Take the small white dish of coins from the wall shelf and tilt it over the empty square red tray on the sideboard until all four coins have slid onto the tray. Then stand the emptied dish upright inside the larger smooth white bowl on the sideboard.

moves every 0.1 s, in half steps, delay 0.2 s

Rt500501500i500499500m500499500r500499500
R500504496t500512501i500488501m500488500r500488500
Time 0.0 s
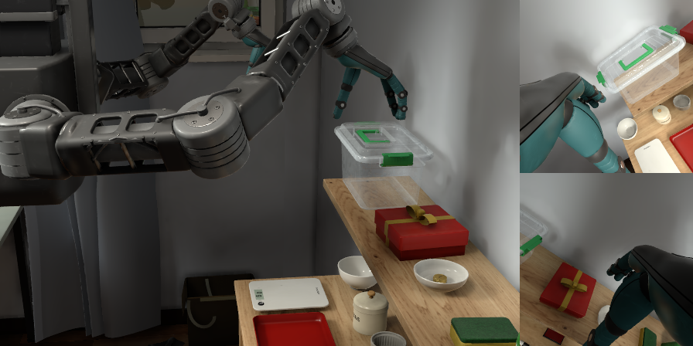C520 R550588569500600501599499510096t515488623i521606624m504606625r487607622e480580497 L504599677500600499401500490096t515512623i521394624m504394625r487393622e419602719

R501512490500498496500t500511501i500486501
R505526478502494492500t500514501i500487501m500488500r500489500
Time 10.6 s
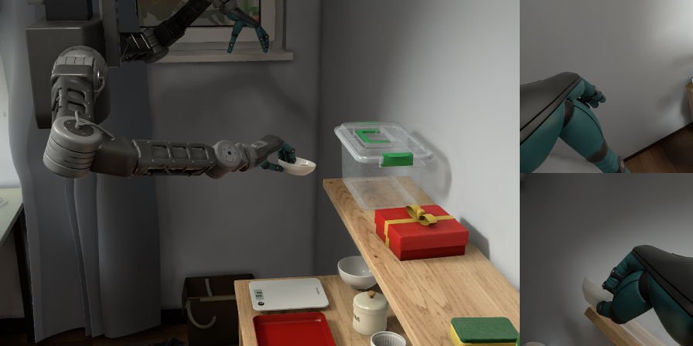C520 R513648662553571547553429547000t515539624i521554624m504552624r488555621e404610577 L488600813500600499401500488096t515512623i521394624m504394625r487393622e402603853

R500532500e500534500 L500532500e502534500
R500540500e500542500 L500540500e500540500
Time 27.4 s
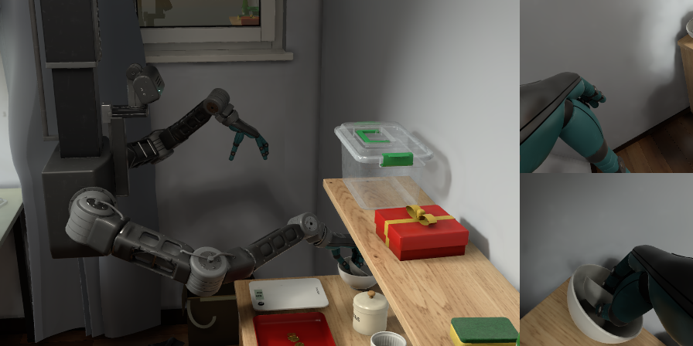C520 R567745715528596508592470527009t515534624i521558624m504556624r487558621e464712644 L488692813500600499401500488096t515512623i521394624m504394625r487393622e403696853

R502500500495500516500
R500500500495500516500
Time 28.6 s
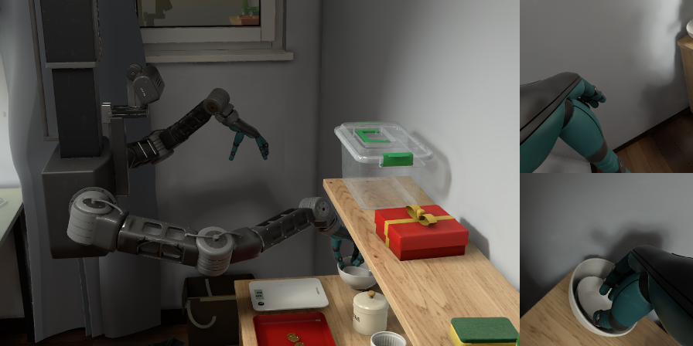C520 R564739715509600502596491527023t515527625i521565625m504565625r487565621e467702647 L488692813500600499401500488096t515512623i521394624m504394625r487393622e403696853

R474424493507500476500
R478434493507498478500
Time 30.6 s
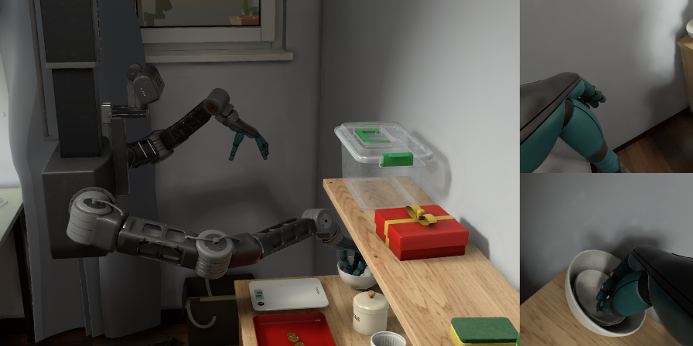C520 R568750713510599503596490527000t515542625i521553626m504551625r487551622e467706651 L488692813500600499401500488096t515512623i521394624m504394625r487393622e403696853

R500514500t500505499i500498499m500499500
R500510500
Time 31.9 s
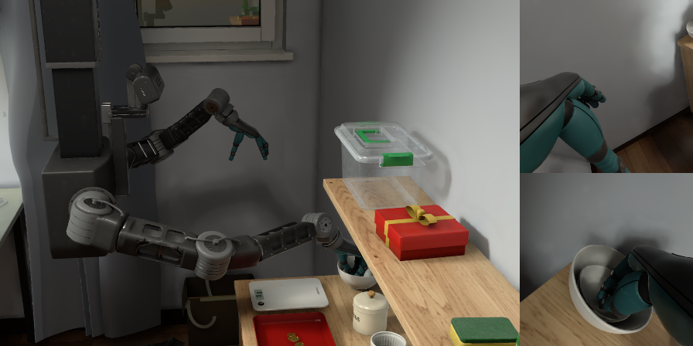C520 R568749713510599503596489527000t515546623i521554626m504550625r487551622e467705650 L488692813500600499401500488096t515512623i521394624m504394625r487393622e403696853

R478422499503500488500e498492458
R470420500505500484500
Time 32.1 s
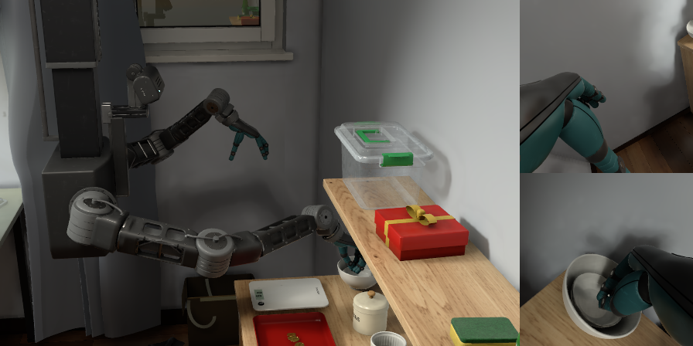C520 R568742713511599503595488528000t515546623i521554625m504550625r487551622e468702647 L488692813500600499401500488096t515512623i521394624m504394625r487393622e403696853

R464424500507500480500t502511495i499492497
R464432500505500480500t501502499i500497499m500499500
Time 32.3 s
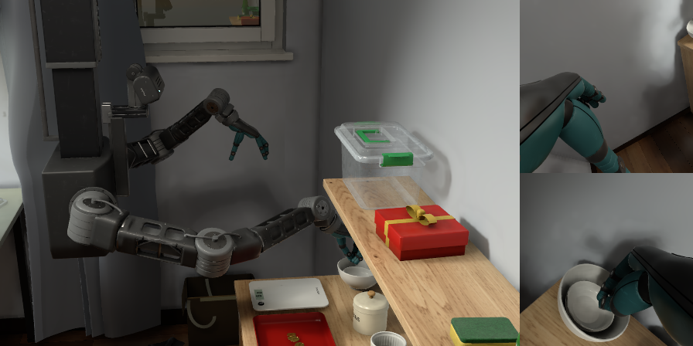C520 R566733713516599505595483527000t515546623i521554625m504550625r487551622e467702642 L488692813500600499401500488096t515512623i521394624m504394625r487393622e403696853

R472448499505500486500t500501499i500498499
R482466501503500490500t500501499
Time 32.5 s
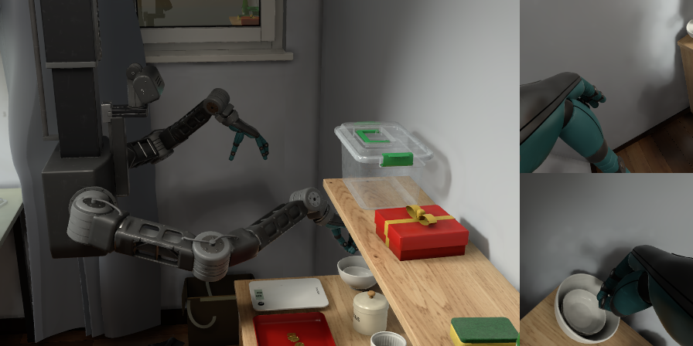C520 R562726713524597507593475527000t515546623i521554625m504550625r487551622e466702636 L488692813500600499401500488096t515512623i521394624m504394625r487393622e403696853

R492484500i500498500
R496496502
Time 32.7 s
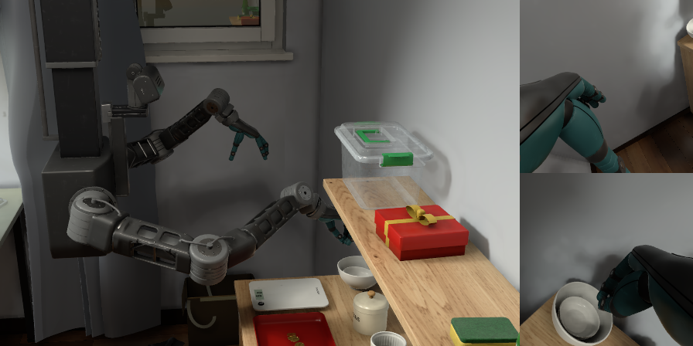C520 R560721713528596508592470526000t515544624i521554625m504551625r487551622e465702634 L488692813500600499401500488096t515512623i521394624m504394625r487393622e403696853

R500500500
Rt500503499i500498499
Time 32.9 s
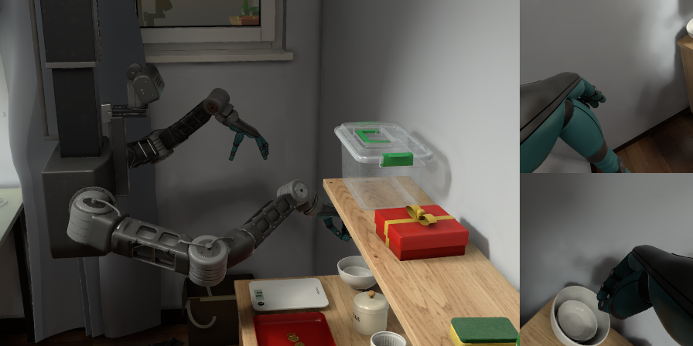C520 R559719713530595508591469526000t515544623i521554626m504550625r487551622e465701634 L488692813500600499401500488096t515512623i521394624m504394625r487393622e403696853

hold
hold
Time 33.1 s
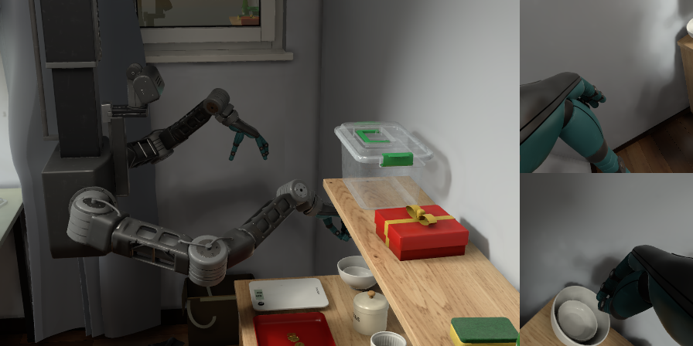C520 R559719713530595508591469526000t515544623i522554626m504550625r487551622e465701634 L488692813500600499401500488096t515512623i521394624m504394625r487393622e403696853

R488498497t501500500i500501500m500502500r500503500
R472494491t500487502i501513501m500511501r500512501
R443490483t500477501i500525501m500524502r500523501
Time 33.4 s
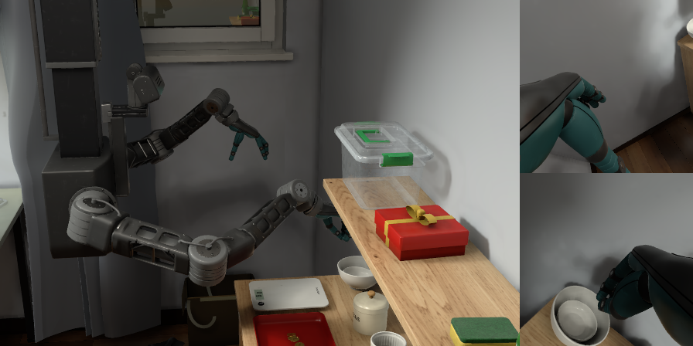C520 R559719713530595508591469526000t515544623i522554625m504550625r487551622e465701633 L488692813500600499401500488096t515512623i521394624m504394625r487393622e403696853

R423486478t500471501i499524500m500525501r500524500
R411484475t500478499i499517499m500516499r501516499e473510437
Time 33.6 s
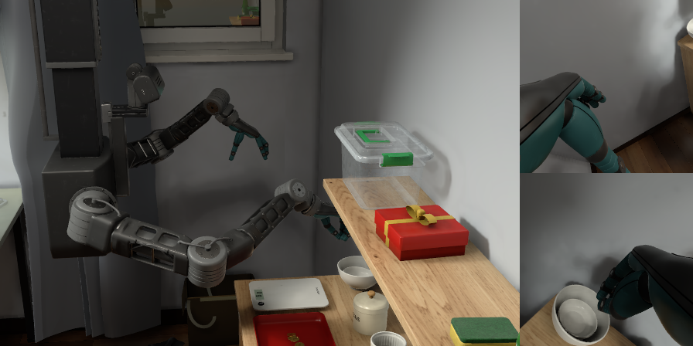C520 R555719712530595509591469526006t515537625i522561626m504557626r487558622e464702629 L488692813500600499401500488096t515512623i521394624m504394625r487393622e403696853

R411482475m500512498r500511499e473508443
R425486478m500507499r500507500
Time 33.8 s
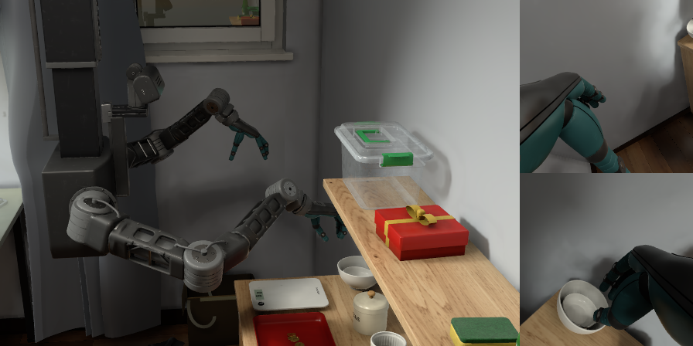C520 R547717709530595508591468526042t515519625i521578626m504574627r487575622e461703623 L488692813500600499401500488096t515512623i521394624m504394625r487393622e403696853

R447490485t500498500
R474496493r500502500
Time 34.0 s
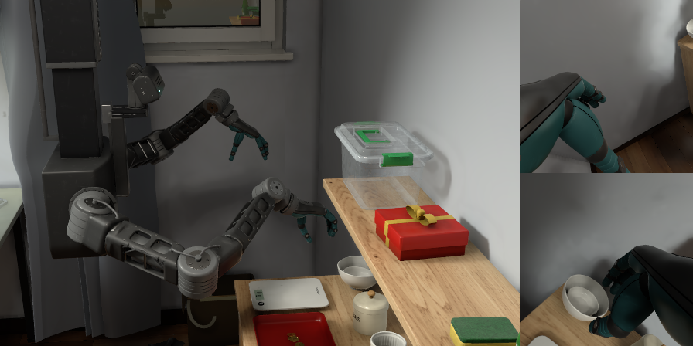C520 R538715707531595509591468526054t515512624i521583626m504580625r488580622e459703617 L488692813500600499401500488096t515512623i521394624m504394625r487393622e403696853

R492498498
hold
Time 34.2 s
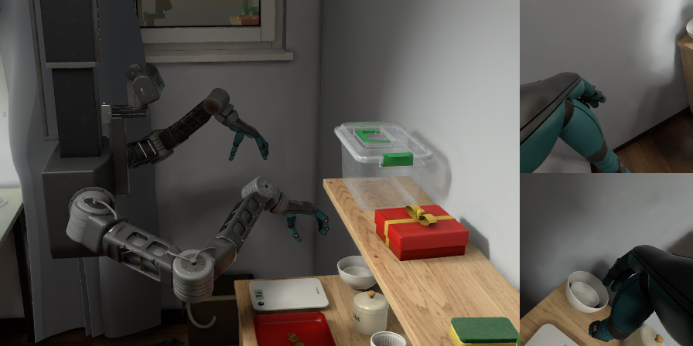C520 R533715705530595508591468526057t515511624i521583626m504583625r487583622e457703616 L488692813500600499401500488096t515512623i521394624m504394625r487393622e403696853

hold
hold
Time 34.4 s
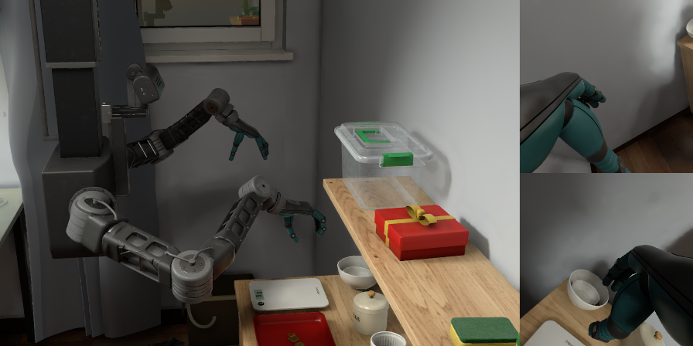C520 R533714705530595508591469526057t515511624i521583626m504583625r487584622e458703616 L488692813500600499401500488096t515512623i521394624m504394625r487393622e403696853

hold
hold
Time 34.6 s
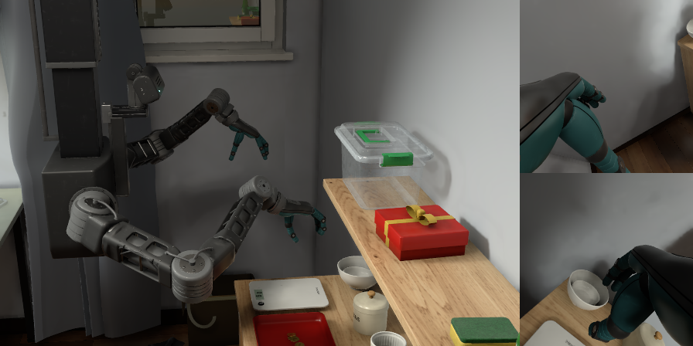C520 R533714705530595508591469526057t515511624i521583626m504583625r487584622e458703616 L488692813500600499401500488096t515512623i521394624m504394625r487393622e403696853

hold
hold
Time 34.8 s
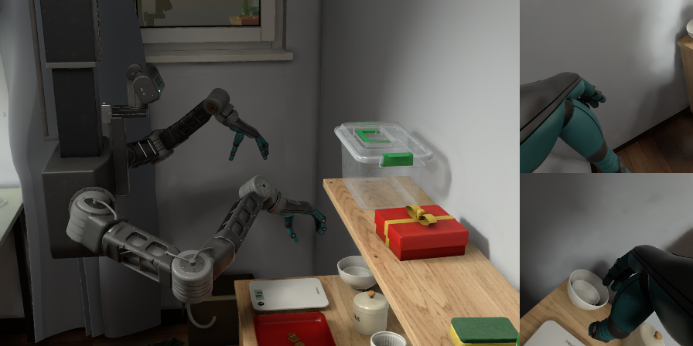C520 R533714705530595508591469526057t515511624i521583626m504583625r487584622e458703616 L488692813500600499401500488096t515512623i521394624m504394625r487393622e403696853

hold
hold
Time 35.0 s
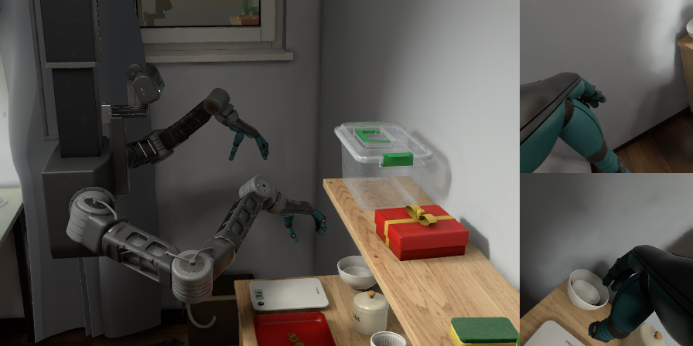C520 R533714705530595508591469526057t515511624i521583626m504583625r487584622e458703616 L488692813500600499401500488096t515512623i521394624m504394625r487393622e403696853

hold
hold
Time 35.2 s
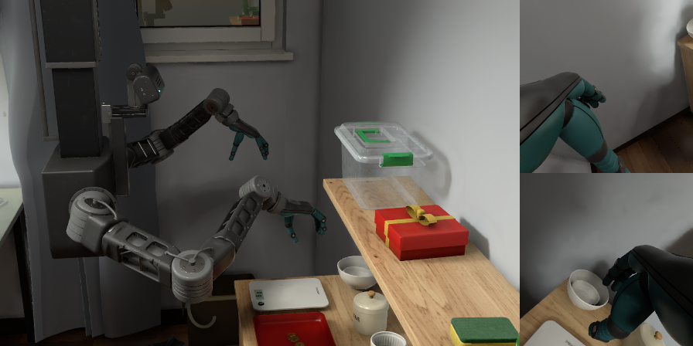C520 R533714705530595508591469526057t515511624i521583626m504583625r487584622e458703616 L488692813500600499401500488096t515512623i521394624m504394625r487393622e403696853

done
